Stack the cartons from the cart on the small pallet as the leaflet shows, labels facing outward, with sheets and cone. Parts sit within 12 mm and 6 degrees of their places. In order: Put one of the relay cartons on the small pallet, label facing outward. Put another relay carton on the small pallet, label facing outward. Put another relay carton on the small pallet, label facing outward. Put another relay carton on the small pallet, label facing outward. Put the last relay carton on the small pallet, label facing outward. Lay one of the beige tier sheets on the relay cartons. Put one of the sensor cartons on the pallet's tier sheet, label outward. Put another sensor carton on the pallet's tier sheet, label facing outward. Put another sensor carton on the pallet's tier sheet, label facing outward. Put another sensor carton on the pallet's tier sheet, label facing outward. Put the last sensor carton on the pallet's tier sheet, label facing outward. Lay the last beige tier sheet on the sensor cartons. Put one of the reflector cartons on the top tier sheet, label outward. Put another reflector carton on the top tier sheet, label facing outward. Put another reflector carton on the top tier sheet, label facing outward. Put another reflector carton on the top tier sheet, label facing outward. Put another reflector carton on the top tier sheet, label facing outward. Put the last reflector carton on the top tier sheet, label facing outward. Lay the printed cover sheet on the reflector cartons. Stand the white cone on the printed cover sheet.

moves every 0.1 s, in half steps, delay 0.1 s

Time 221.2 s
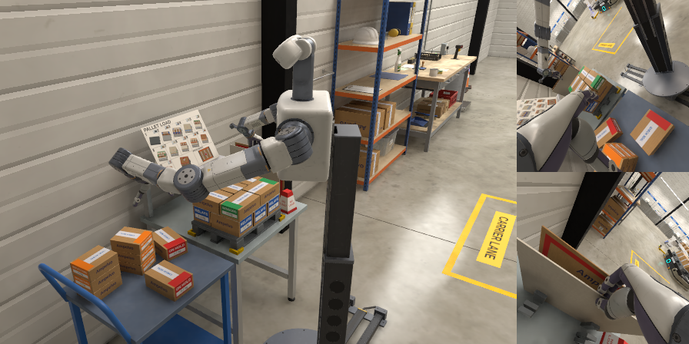C524 R491729823500600500558500582000t514540623i522552626m504552624r491540561l480539555e526645745 L397694610491599509421498438096t515528614i521379614m504378615r487378612l472382591e446647550

hold
R500486500t505531484i497482491r500501498l500501498
R500464500
R502430501
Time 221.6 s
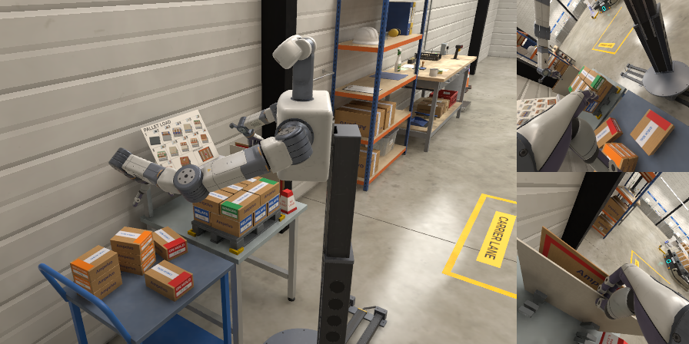C524 R491727823500600500557500582000t514540624i523552625m504552624r491540558l479540552e527645745 L397694610491599509421498438096t515528614i521379614m504378615r487378612l472382591e446647550

R503400499r499501499l500501499
R503378499
R501368498
R498372499r500501499l500501499
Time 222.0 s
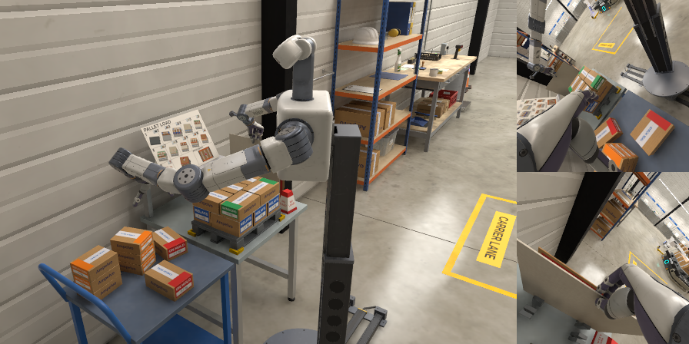C524 R491708823500600501558499582000t515540624i524551625m504552624r490541557l479541551e534633749 L397694610491599509421498438096t515528614i521379614m504378615r487378612l472382591e446647550

R498388499
R499410502499502502500
R501428506498502503500
R503446511499504509500
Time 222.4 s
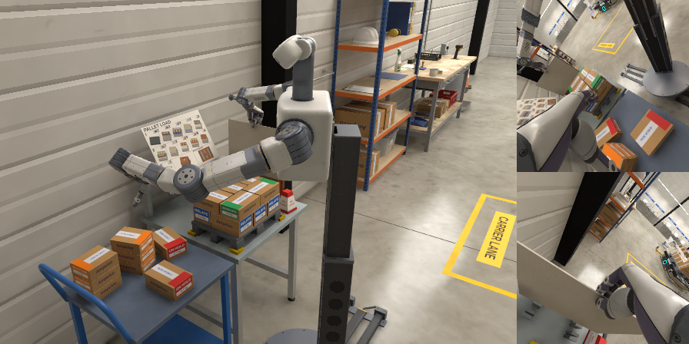C524 R491687823500600500558500581000t515540624i524551625m504552624r490542556l478542551e540622751 L397694610491599509421499438096t515528614i521379614m504378615r487378612l472382591e446647550

R508462521498504518500
R513478532499508528500
R523482540500510538500
R528482543502512546500
